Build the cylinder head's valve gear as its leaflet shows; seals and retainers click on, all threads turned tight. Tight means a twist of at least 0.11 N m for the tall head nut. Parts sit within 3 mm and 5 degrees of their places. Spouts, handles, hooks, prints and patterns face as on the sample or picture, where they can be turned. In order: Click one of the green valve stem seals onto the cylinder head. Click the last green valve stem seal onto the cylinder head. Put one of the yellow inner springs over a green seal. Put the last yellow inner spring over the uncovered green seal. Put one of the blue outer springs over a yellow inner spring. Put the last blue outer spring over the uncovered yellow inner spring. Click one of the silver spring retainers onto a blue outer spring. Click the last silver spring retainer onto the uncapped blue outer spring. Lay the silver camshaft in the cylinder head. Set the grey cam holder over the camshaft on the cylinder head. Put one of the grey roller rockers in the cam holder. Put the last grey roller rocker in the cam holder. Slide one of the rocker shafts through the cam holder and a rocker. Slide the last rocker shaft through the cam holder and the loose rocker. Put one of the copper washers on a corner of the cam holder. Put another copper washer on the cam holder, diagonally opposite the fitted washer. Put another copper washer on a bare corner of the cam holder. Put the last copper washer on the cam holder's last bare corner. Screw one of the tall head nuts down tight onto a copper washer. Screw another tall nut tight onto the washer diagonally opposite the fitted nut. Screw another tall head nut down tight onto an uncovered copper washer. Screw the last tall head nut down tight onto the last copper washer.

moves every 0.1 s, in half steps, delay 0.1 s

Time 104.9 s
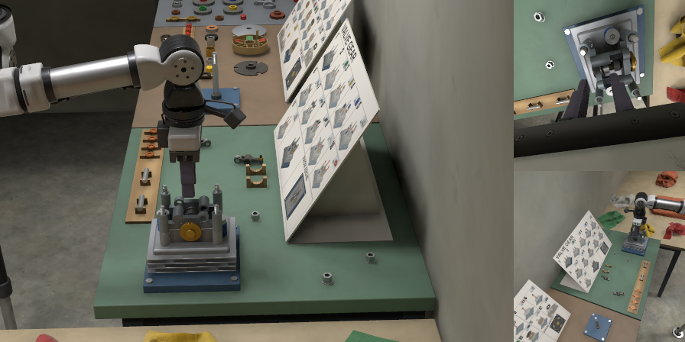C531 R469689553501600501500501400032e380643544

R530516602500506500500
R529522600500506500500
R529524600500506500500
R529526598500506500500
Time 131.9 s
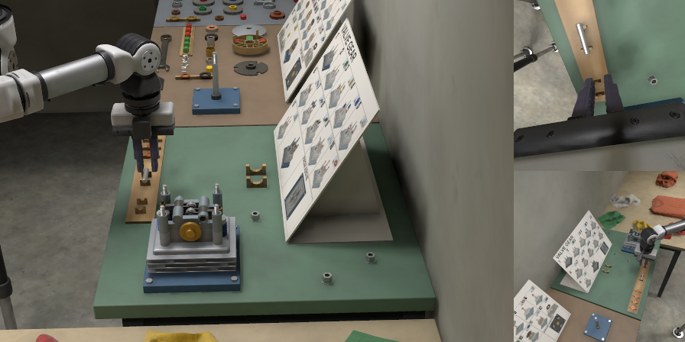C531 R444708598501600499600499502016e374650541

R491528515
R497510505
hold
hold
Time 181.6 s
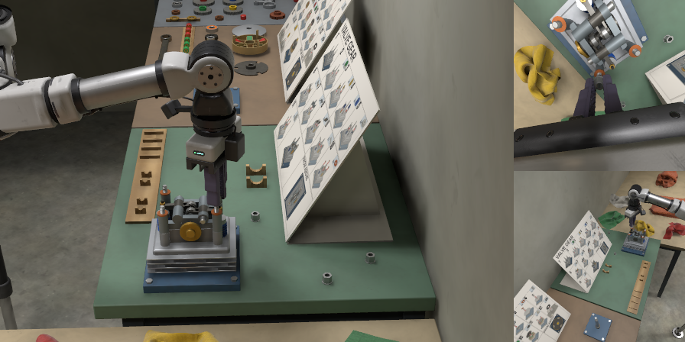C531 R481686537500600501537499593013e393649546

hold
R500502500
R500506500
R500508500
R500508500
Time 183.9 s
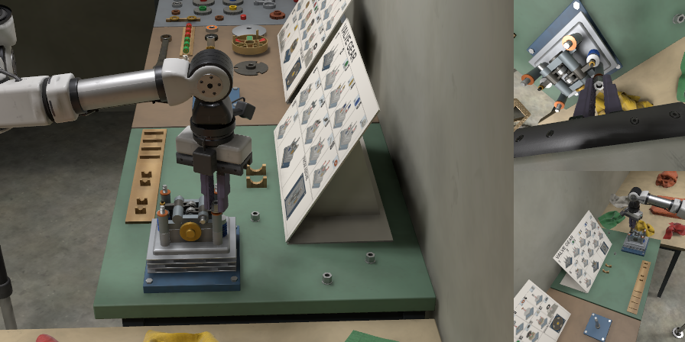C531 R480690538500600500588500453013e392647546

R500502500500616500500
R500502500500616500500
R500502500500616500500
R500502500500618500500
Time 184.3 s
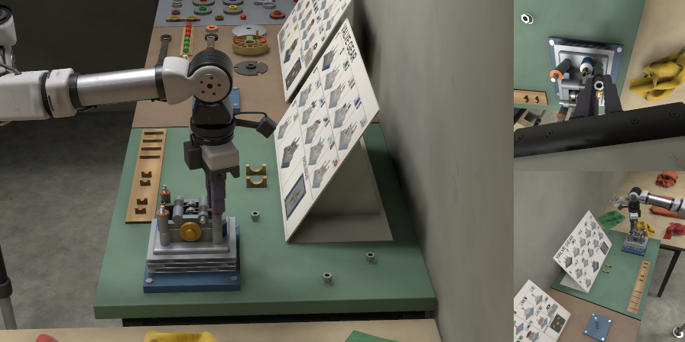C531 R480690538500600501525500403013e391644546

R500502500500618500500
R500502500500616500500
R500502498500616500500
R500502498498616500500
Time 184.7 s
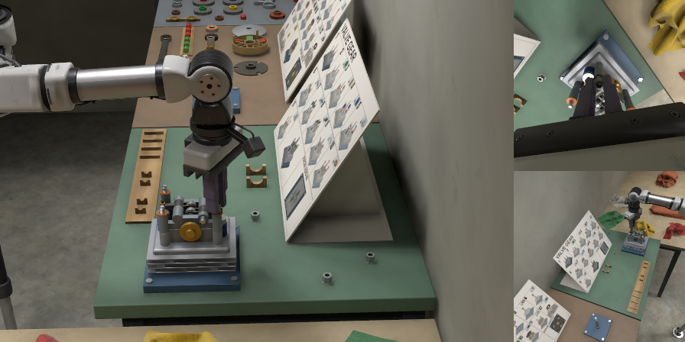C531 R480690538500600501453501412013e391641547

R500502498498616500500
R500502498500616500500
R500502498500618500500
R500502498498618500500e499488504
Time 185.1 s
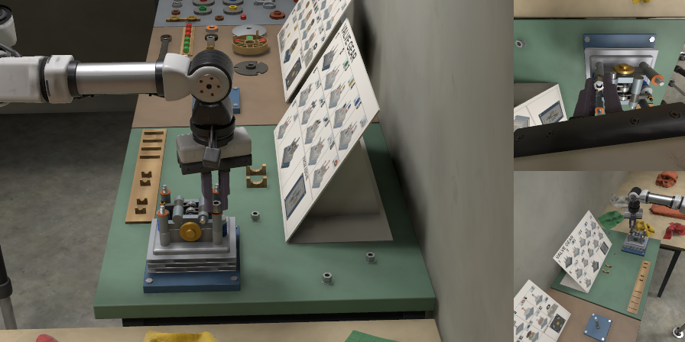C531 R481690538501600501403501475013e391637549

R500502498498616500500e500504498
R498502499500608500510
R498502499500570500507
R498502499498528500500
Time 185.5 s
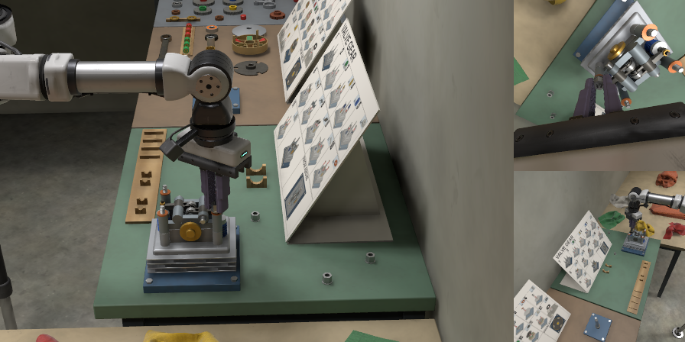C531 R481690538501600501420500560013e391636549

hold
R500498500500492500500
R500498502500452500500
R502500501500410500500
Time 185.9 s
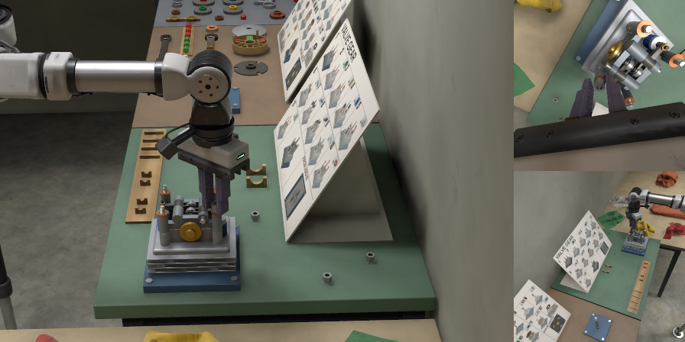C531 R480690537501600500420500560020e390636549

R502500500500388500500
R500500500500384500500
R500500500500384502500
R500500500500384500500
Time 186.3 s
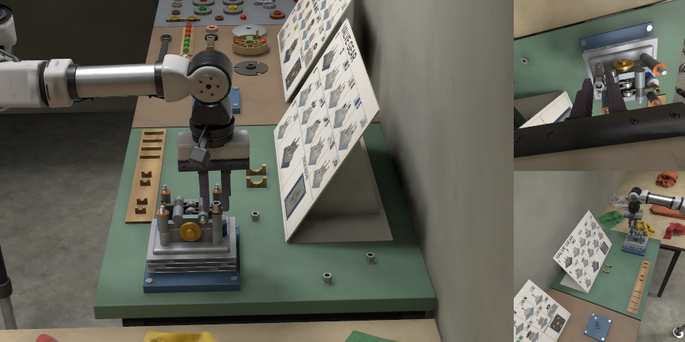C531 R480690538501600500401501485020e390639548

R500500502500384500500
R500500500500384500500
R502500500500384500500
R500502500500384500500
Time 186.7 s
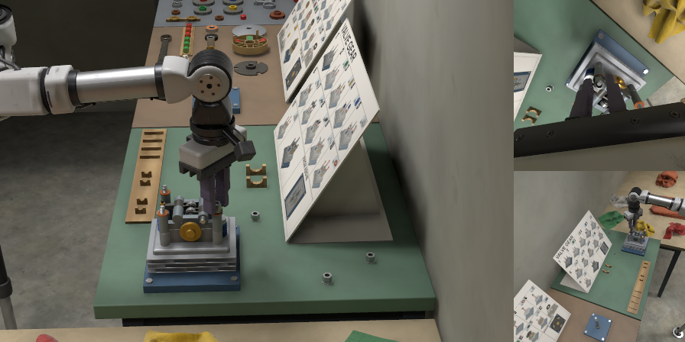C531 R480690538501600500444501417020e391643547

R500500500500384500500
R500500500500382500500
R500500500500382500500
R500500500500384500500
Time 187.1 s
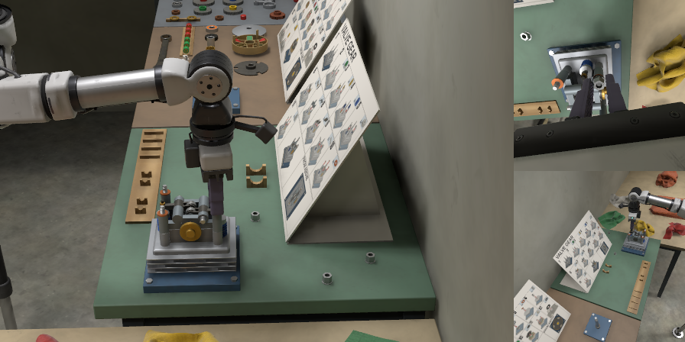C531 R480690537501600500514500401020e391646546

R500500500498384500500
R500500500500384500500
R500500502500384502500
R500500500500384502500
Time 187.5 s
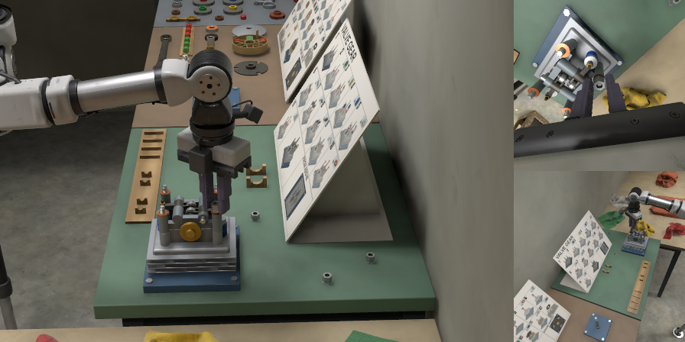C531 R480690538501600500588500453020e391648545

R502500500500384500500
R500500500500390500500
R500500500500430500500
R500500500500472500500
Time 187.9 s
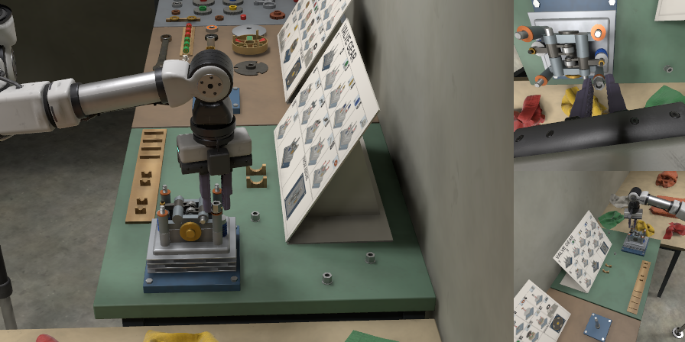C531 R480690538501600500595499530020e392650545

hold
R500500500500500500480
hold
hold
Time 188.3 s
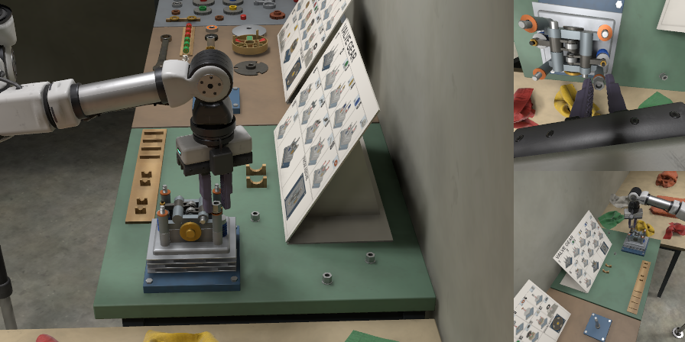C531 R480690538501600500594499535020e392650545

hold
hold
hold
R500500500500544500500
R500500500500588500500
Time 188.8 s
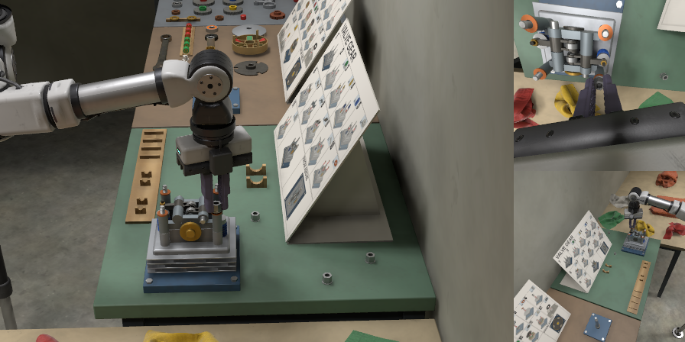C531 R480690538500600500595499532013e392650545

R500500500500608500500
R500500500500610500500
R500500500500610500500
R500500500500610500500e498498500
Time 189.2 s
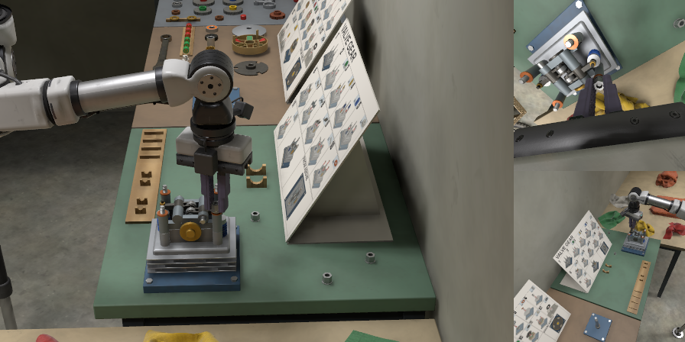C531 R480690538500600500590500457013e392648545

R500500500500610500500
R500500500500610500500
R500500500500610498500
R500500500500610500500
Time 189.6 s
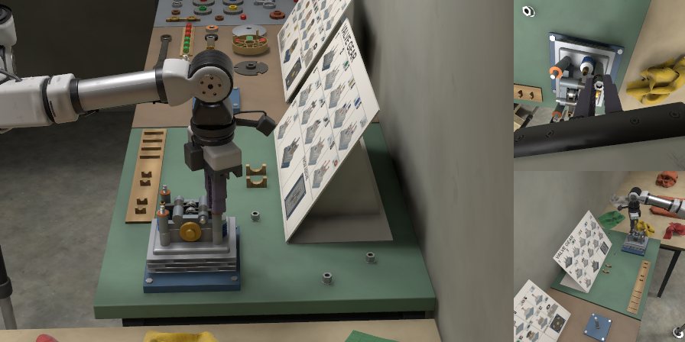C531 R480690538500600501533500406013e392647546

R500500500500610500500
R500500500500610500500
R500500500500610500500
R500500500498610500500
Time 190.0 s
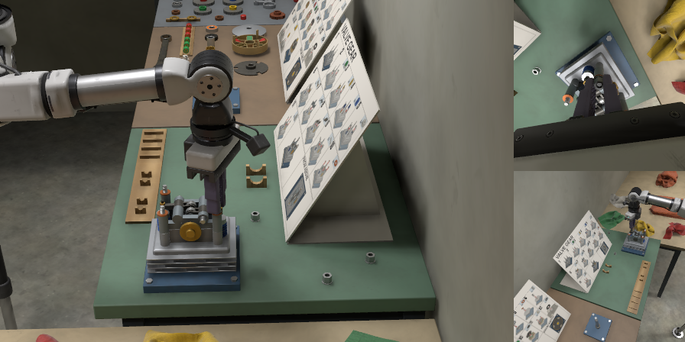C531 R480690538501600501466501406013e391645546

R500500500500610500500
R500500500500610500500
R498500499500610500500
R498500500500610500500
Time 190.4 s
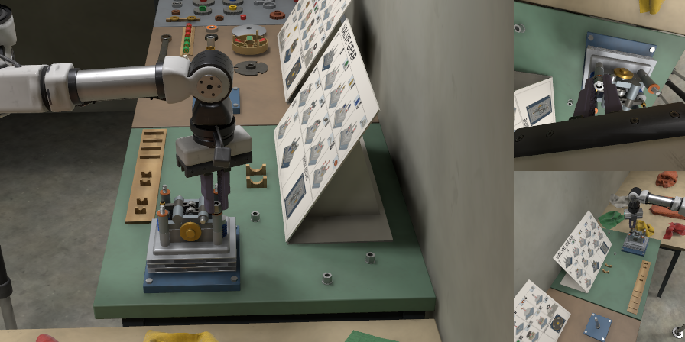C531 R481690538501600500405501468013e391641547

R498500499500610500500
R498500500500610500500
R498500499500610500500
R498500499500610500500
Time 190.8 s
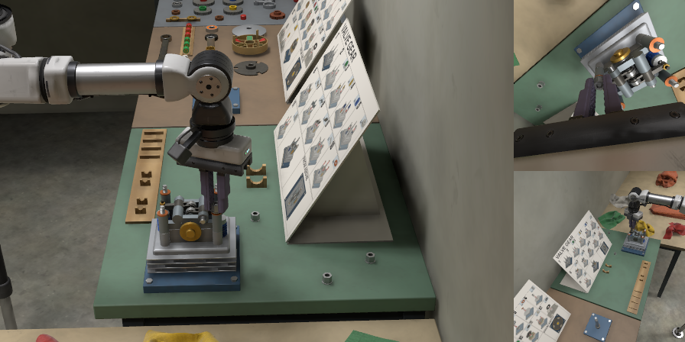C531 R481690538501600500407501535013e391638548

R498500499500610500500
R498500499500604500510
R498500499500568500507
hold
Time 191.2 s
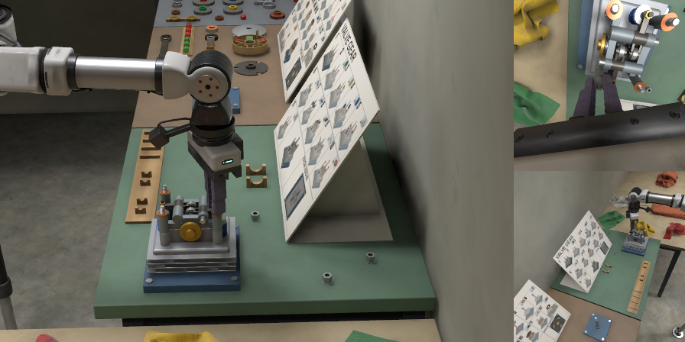C531 R481690538501600500458500591013e390633550

hold
hold
hold
hold
hold
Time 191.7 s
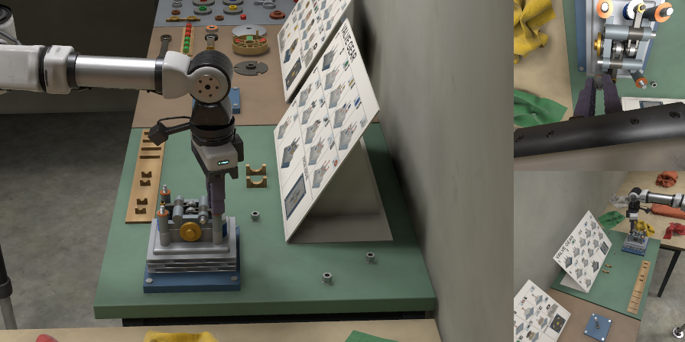C531 R481690538501600500469500595014e390633550

R500500500500492502500
R502500501500454502500e503516495
R502500501500410500500
R500500500500388500500
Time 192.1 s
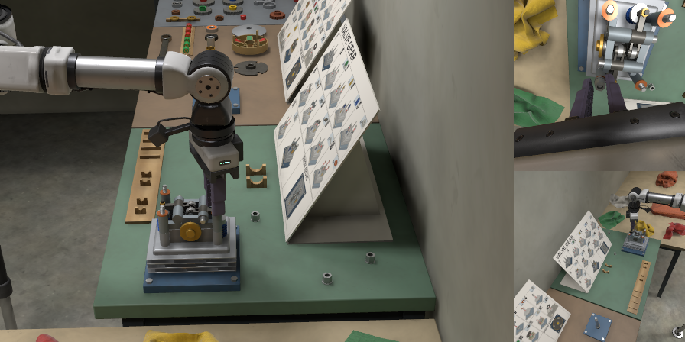C531 R480690538500600501457500590020e391634550

R500500500500384500500
R500500500500384500500
R500500500500384500500
R500500500500384500500
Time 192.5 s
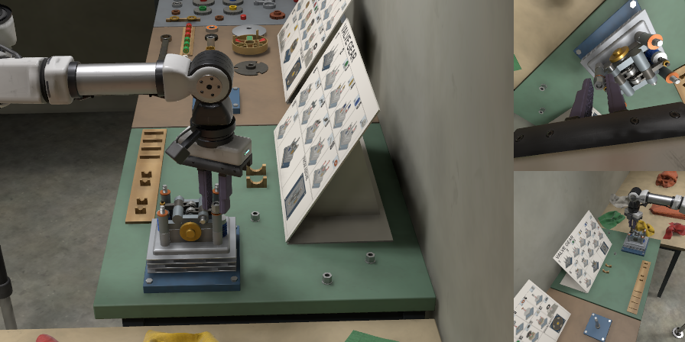C531 R480690538500600500405500531020e391638548

R500500500500382500500
R500500500500382500500
R500500500500384500500
R500500502500384500500
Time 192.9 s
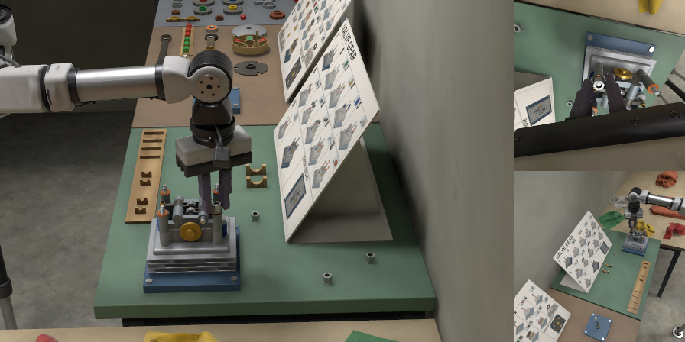C531 R480690538500600500414500449020e391642547

R500500500500384500500
R502500500500384500500
R502500500500384500500
R500500500500384500500
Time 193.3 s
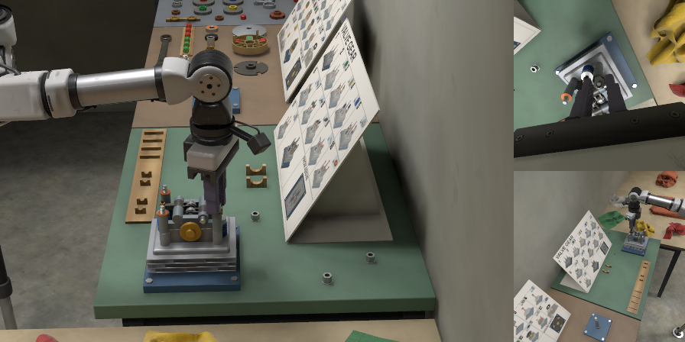C531 R480690537501600500479500402020e391645546

R500500500500384500500
R500500500500384500500
R500500502500382500500
R500500502500382500500
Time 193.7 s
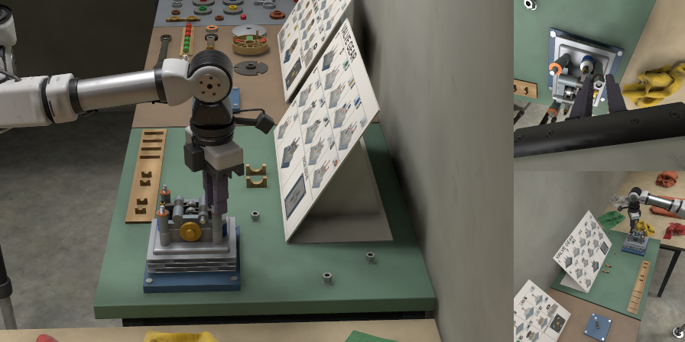C531 R480690537501600500550500413020e391647546

R500500500500392500500
R500500500500430500500
R500500500
hold
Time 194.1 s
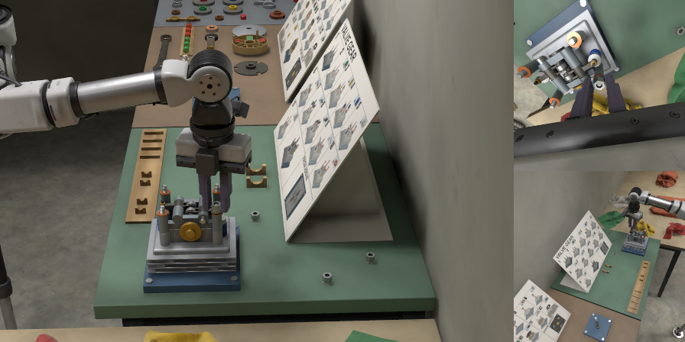C531 R480690538501600501597499477020e392649545

R500500500500500500480
hold
hold
hold
hold
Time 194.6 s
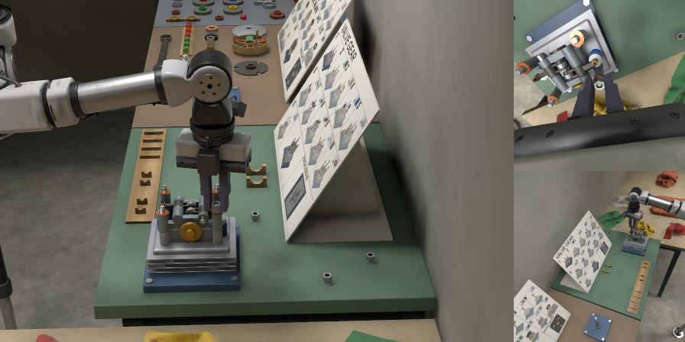C531 R480690538501600501598499480014e392649545

hold
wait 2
R500500500500546500500
R500500500500594500500
R500500500500616500500
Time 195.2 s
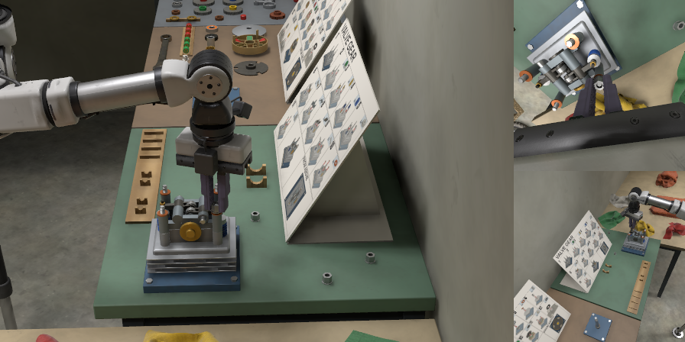C531 R480690538501600500591499459013e392649545

R500500500500616500500
R500500500500616500500
R500500500500616500500
R500500500500616500500e500492502
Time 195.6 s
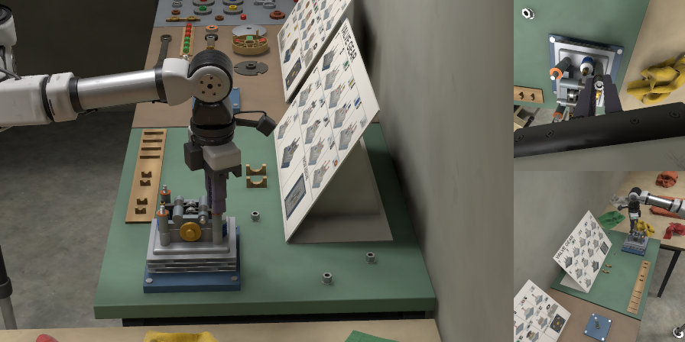C531 R481690538501600500531500405013e391646546

R500500500500616500500
R498500500500616500500
R498500500500618500500
R498500500500618500500
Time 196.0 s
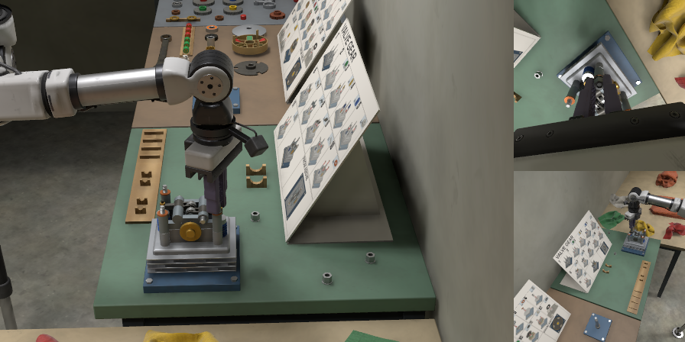C531 R481690538501600500450501413013e391644546

R498500500500616500500
R498500500500616500500
R498500500500616500500
R498500500500616500500
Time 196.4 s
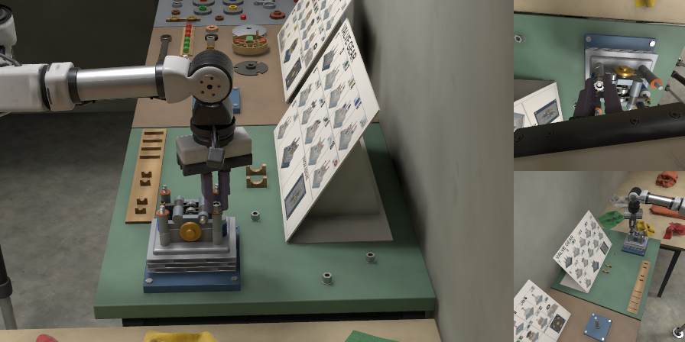C531 R481690538501600500405501469013e391641547

R498500500500616500500
R498500500500618500500
R498500500500610500510
R498500500500570500507e500494502
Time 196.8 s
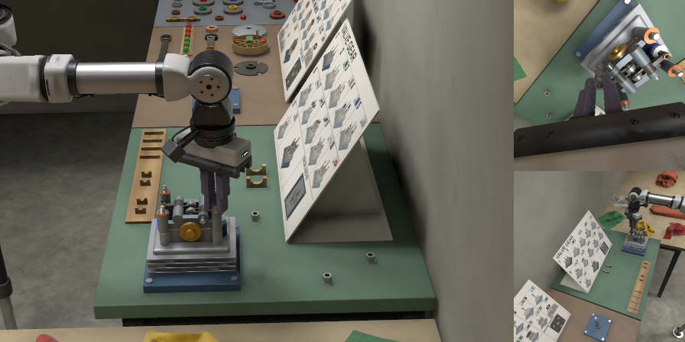C531 R481690538501600500413500550013e391637549

hold
R500500498500504500500
hold
R500500500
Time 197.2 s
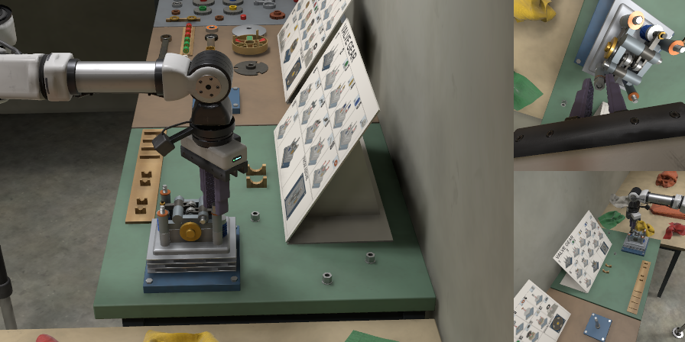C531 R480690537501600500433500574020e391636549

R500500502500492500500
R500500502500456500500
R500500500500414500500
R500500500500392500500
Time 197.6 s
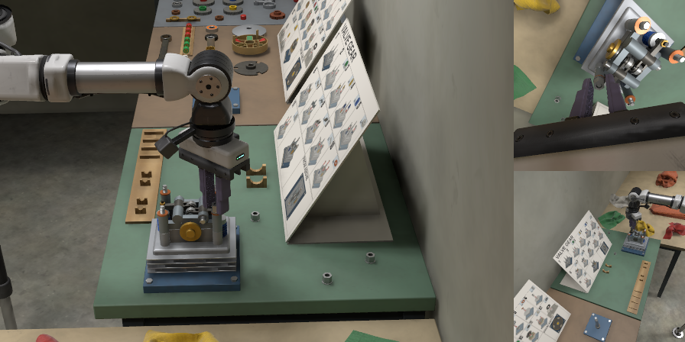C531 R480690538501600500419500559020e391637549

R500500500500388500500
R500500500500388500500
R500500500500388500500
R500500500500388500500
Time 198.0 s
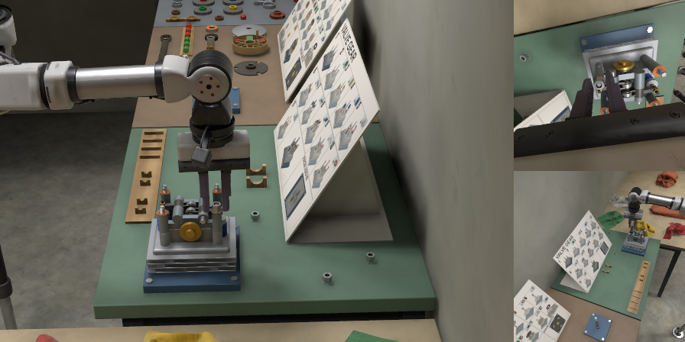C531 R480690538501600501402501483020e391640547

R500500500498388500500
R502500500500388500500
R500500500500388500500
R500500500500388500500
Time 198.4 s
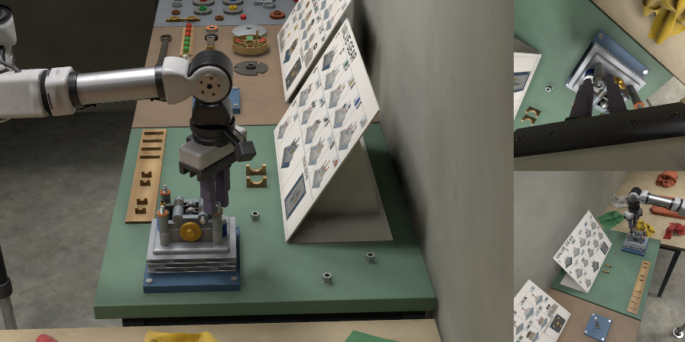C531 R480690537500600501444501417020e391643547

R500500500500388500500
R500500500500388500500
R500500502500388500500
R500500500500388500500
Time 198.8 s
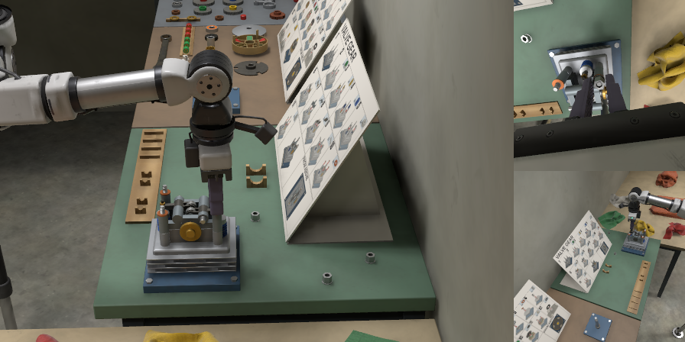C531 R480690538501600501512500401020e391646546

R500500500500388500500
R500500500500388500500
R500500500498388500500
R500500500498388500500
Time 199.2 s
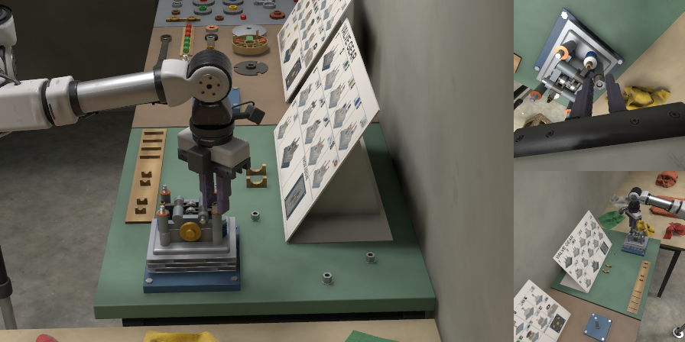C531 R480690538501600501585500448020e391648545

R502500501500388502500
R502500501500388502500
R500500500500388500500
R498500499500388500500
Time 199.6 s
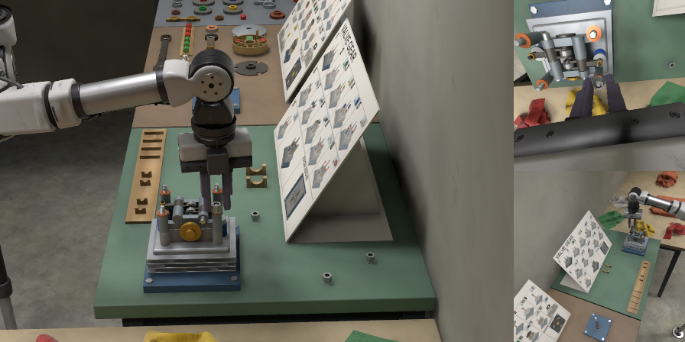C531 R481690538500600500597500526020e392650545

R500500498500390500500
R500500500500388500500
R500500500500396500500
R500500500500432500500
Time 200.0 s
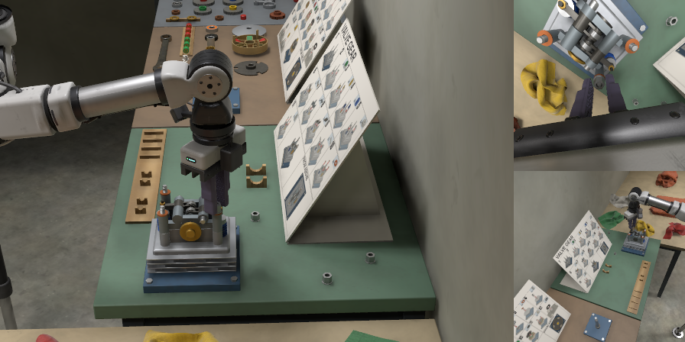C531 R480690538501600500549499587020e392652545

hold
hold
R500500500498500500480
hold
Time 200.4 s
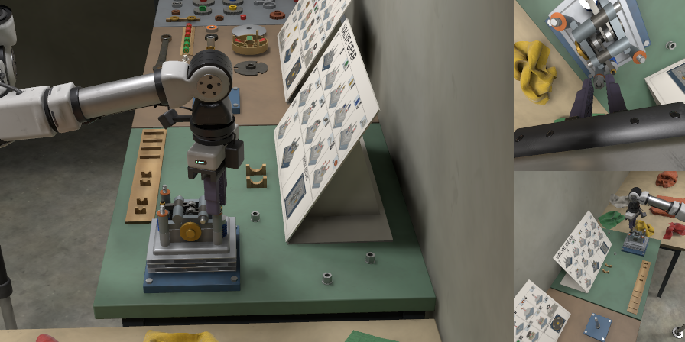C531 R480690538501600500531499595020e392652545

hold
hold
hold
hold
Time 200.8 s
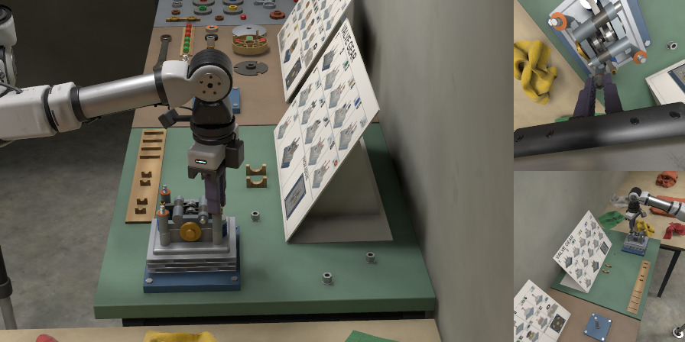C531 R480690537501600500530500595014e392652545

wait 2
R500500500502544500500
R500500500502588500500
R500500500500608500500e495480503
R500500500500610500500e495470505
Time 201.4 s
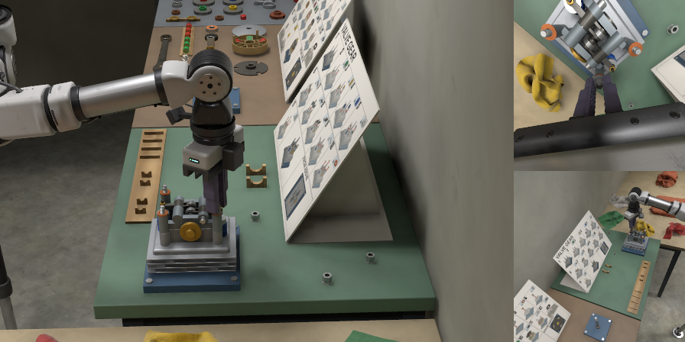C531 R480690537501600500557500582013e392652545

R500500500500610500500
R500500500500610500500
R500500500500610500500
R500500500500610500500
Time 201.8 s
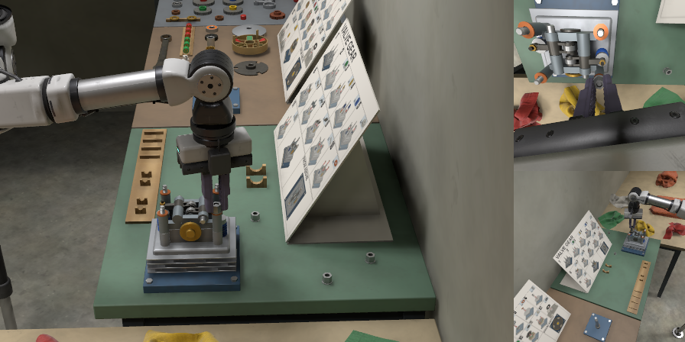C531 R480690537500600500599500517013e392647546

R500500500500610498500
R500500500500610498500
R500500500500610500500
R500500500500610500500
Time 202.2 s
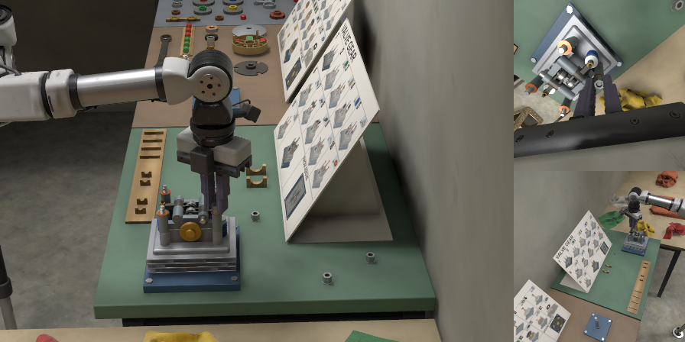C531 R480690538500600500581500442013e391644546

R500500500500610500500
R500500500500610500500e498496500
R500500500500610498500
R500500500500608498500
